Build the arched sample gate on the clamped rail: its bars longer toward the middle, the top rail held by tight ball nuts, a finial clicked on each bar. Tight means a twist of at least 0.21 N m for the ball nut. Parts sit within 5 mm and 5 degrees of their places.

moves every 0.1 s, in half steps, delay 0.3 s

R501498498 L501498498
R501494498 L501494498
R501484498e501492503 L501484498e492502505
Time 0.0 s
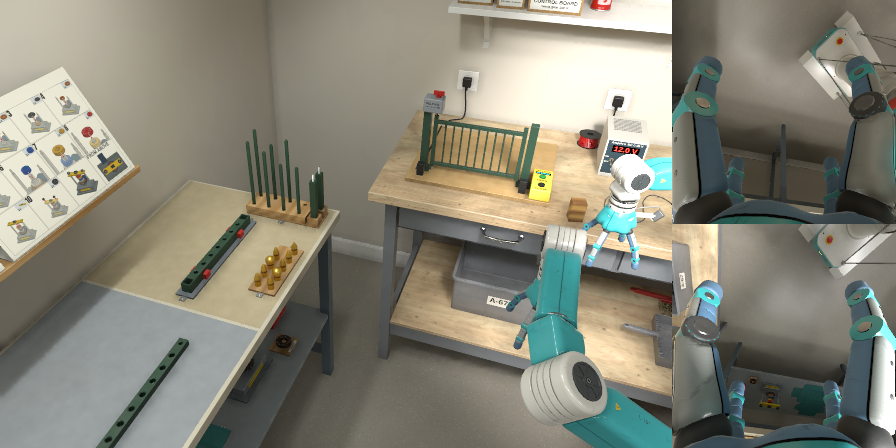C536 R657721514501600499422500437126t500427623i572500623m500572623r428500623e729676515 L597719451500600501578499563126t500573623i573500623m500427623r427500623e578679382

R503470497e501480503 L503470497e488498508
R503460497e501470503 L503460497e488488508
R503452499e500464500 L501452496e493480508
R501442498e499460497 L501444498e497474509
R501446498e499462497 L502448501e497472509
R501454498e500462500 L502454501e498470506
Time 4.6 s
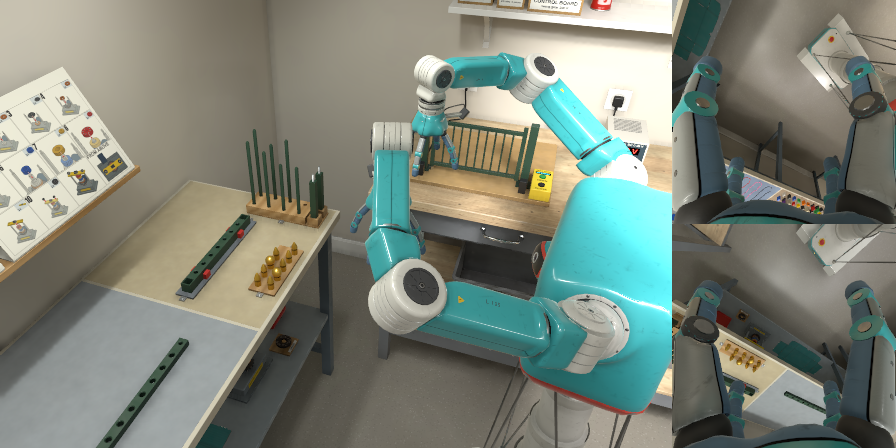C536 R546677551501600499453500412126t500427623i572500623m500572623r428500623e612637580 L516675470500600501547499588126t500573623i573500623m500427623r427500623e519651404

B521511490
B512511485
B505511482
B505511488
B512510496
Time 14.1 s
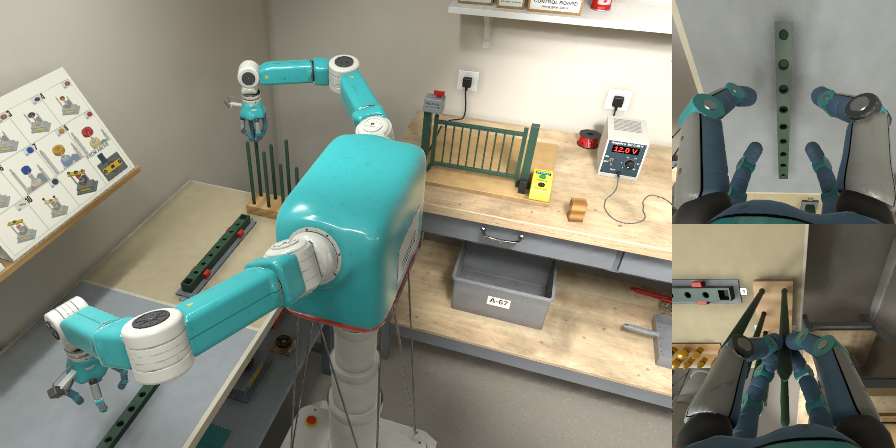C536 R430721665500600500591500540009t500489624i512500624m500512624r489500624e502666663 L370749436500600500409500458068t500541623i541500623m500459623r460500623e425670398

R501454498t500518488i475500481m500474481r525500482
R503440497t500517489
R503436491i476500483
R505452470
R506474443e506480496
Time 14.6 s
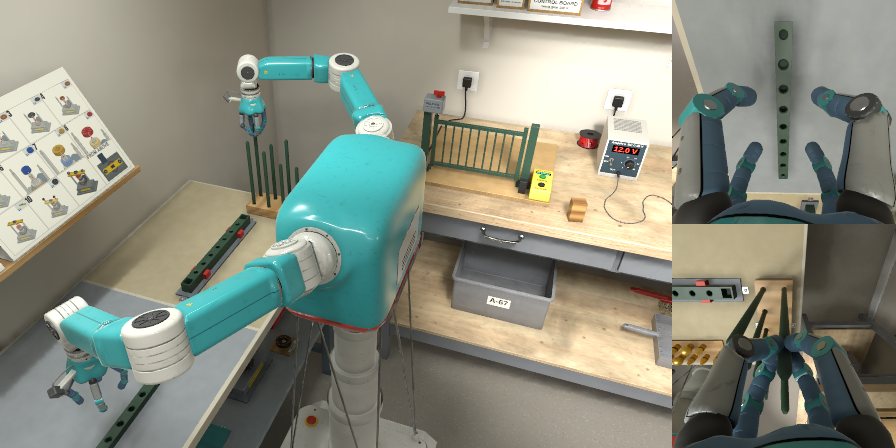C536 R430715665500600500591500540006t500491622i510500623m500510623r491500623e502665663 L370749436500600500409500458068t500541623i541500623m500459623r459500623e425670398

R505488417
R502494398
R493498393
R487498393
R483496391
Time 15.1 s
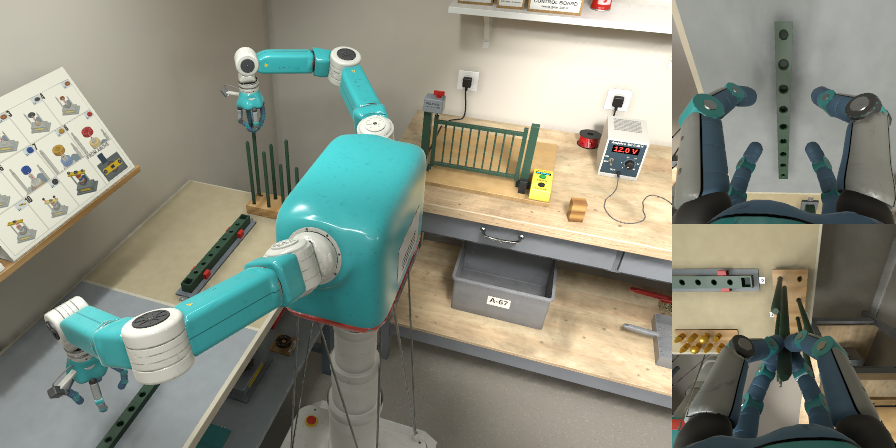C536 R431707651500600500591500540005t500491622i510500623m500510623r491500623e502660661 L370749436500600500409500458068t500541623i541500623m500459623r459500623e425670398

R483496391
R481498391
R478498394e439488464
R471502400
R462504407
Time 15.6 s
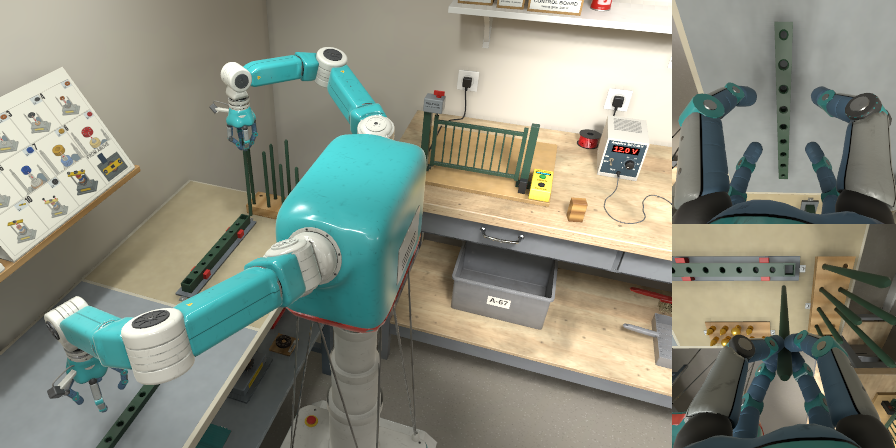C536 R426707622500600500591500540005t500491622i510500623m500510623r491500623e491659657 L370749436500600500409500458068t500541623i541500623m500459623r459500623e425670398

R456508424
R455508438
R457508454
R463508467
R474506478
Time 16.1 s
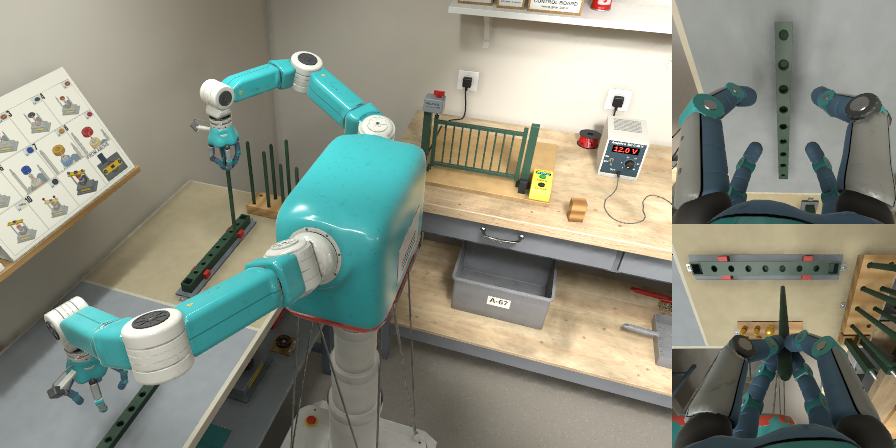C536 R417709598501600500592499540005t500491622i510500623m500510623r491500623e473657645 L370749436500600500409500458068t500541623i541500623m500459623r459500623e425670398

R484502486
R492498493
hold
hold
hold
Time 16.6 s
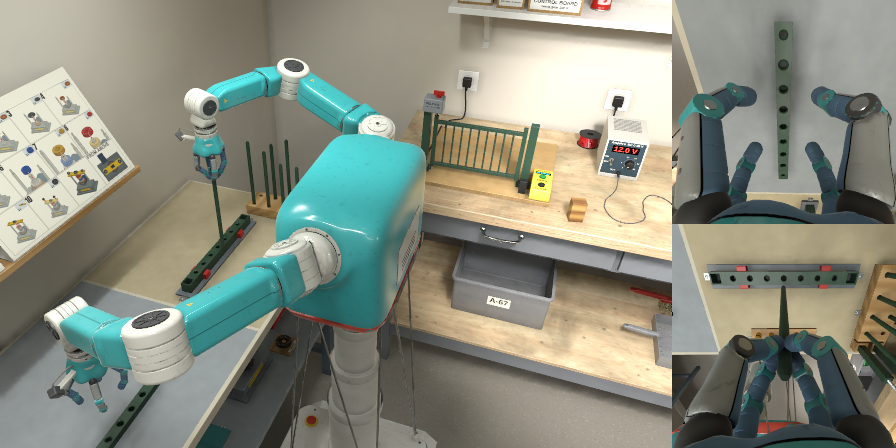C536 R409711591501600500592499540005t500491622i510500623m500510623r491500623e464659637 L370749436500600500409500458068t500541623i541500623m500459623r459500623e425670398

R500498500
R497500503
R494500504
R494500504
R494500504
R492500505
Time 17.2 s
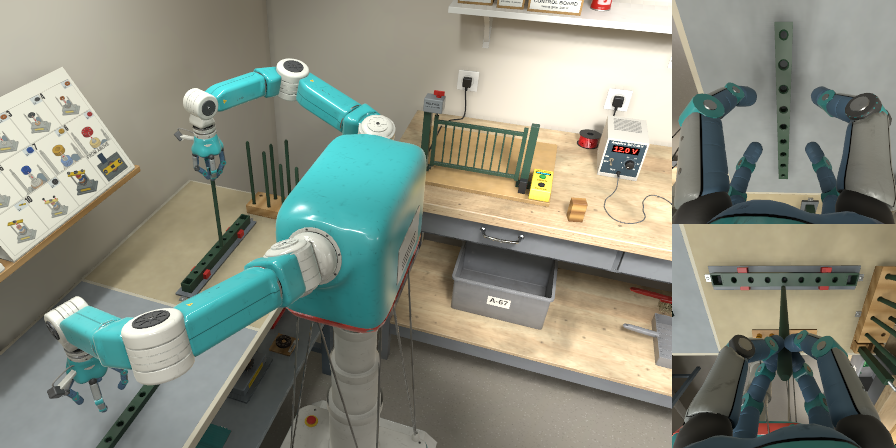C536 R408711591500600500591500540005t500491622i510500623m500510623r491500623e464660636 L370749436500600500409500458068t500541623i541500623m500459623r459500623e425670398

R492500505
R494500504
R495500502
R497504503
R499506502
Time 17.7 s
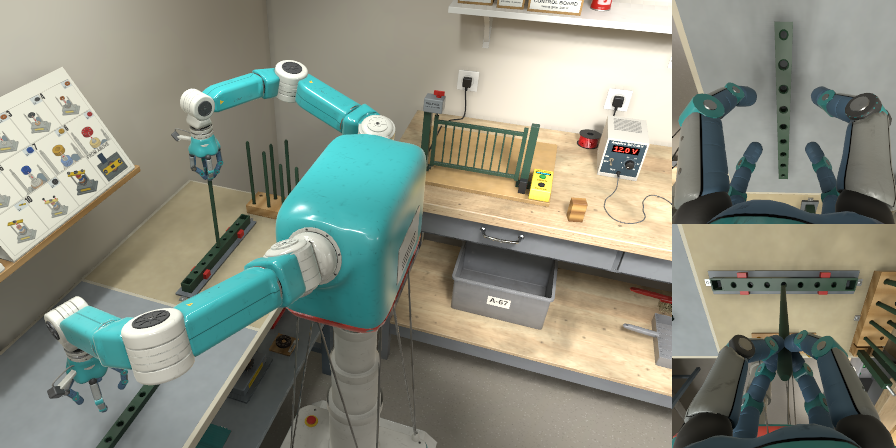C536 R405712592500600500591500540005t500491622i510500623m500510623r491500623e463660636 L370749436500600500409500458068t500541623i541500623m500459623r459500623e425670398

R500508500
R501506498
R503506499
R503506499t500516490m500474481r523500484
R501508498
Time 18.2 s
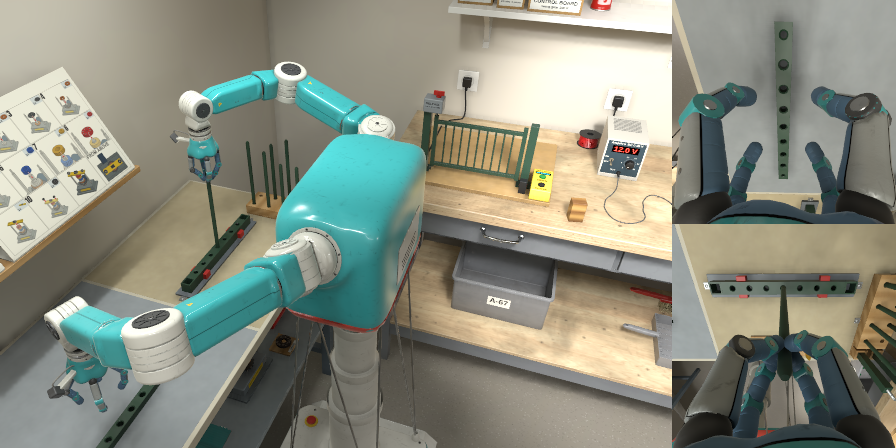C536 R404714593500600500591500540005t500491622i510500623m500510623r491500623e462661636 L370749436500600500409500458068t500541623i541500623m500459623r459500623e425670398

R501508498
R500508500
R500508500
R500506500
R501506498
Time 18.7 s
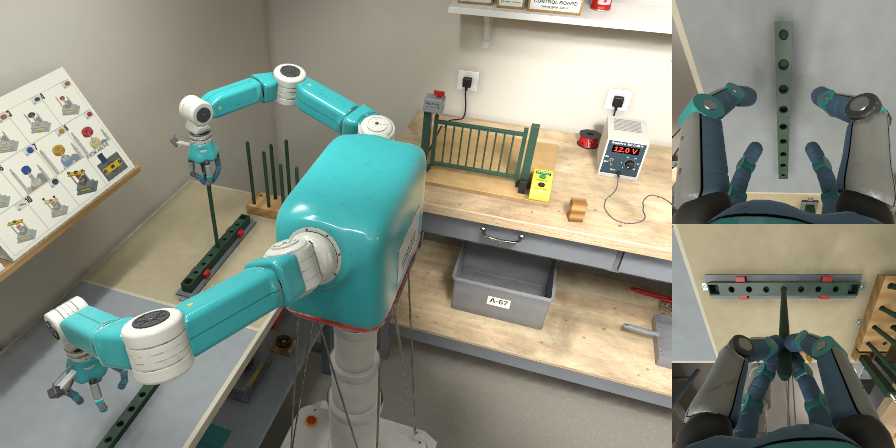C536 R404717593500600500591500540005t500491622i510500623m500510623r491500623e462663636 L370749436500600500409500458068t500541623i541500623m500459623r460500623e425670398

R501508498
R501508498
R500506500
R500504500
hold
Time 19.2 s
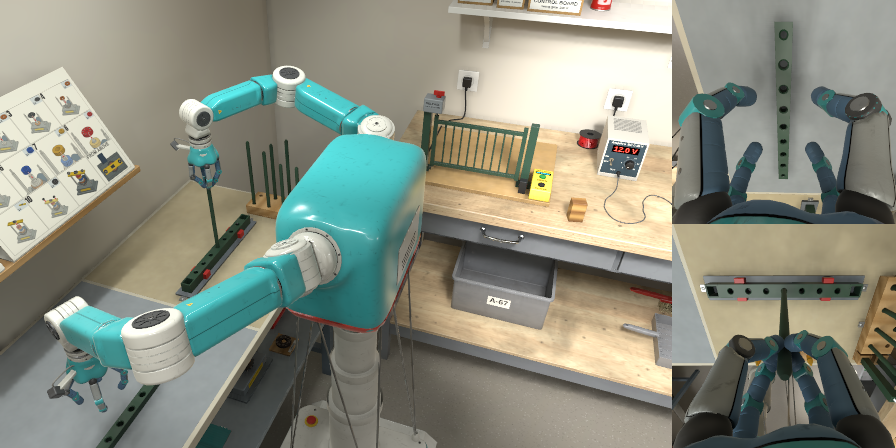C536 R404720593500600500591500540005t500491622i510500623m500510623r491500623e462664636 L370749436500600500409500458068t500541623i541500623m500459623r459500623e425670398

hold
Rt500512493i482500489m500480487r518500489
R502500501t500504498i493500497m500493496r507500497
Rt500499500i501500500m500501500r499500500
R502494501t500498500i502500500m500502500r498500500
R504472501t500497500i503500500m500503500r497500500
R503448503t500496499i503500499m500503499r496500499
R507442511t500490500i510500500m500510500r490500500
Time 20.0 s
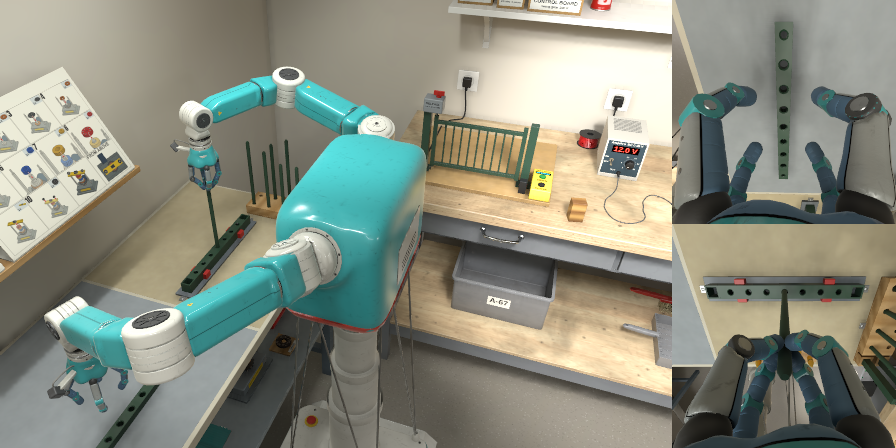C536 R403720592500600500591500540008t500490623i511500623m500511623r490500623e461665636 L370749436500600500409500458068t500541623i541500623m500459623r459500623e425670398

R513452528i509500500m500509500
R523474558
R533492585m500503500
R536502599e560500556
R538502599
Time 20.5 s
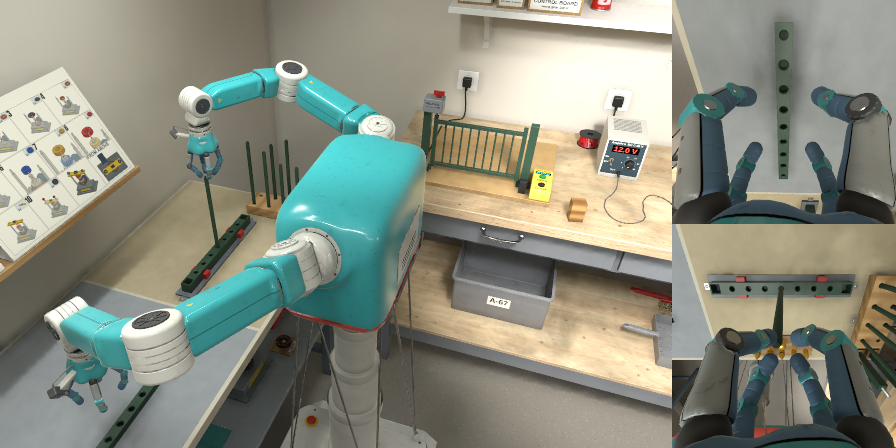C536 R404710596500600500591500540025t500480623i519500623m500519623r481500623e464660637 L370749436500600500409500458068t500541623i541500623m500459623r459500623e425670398

R540502600
R539502602
R537502601
R537504601
R537504597
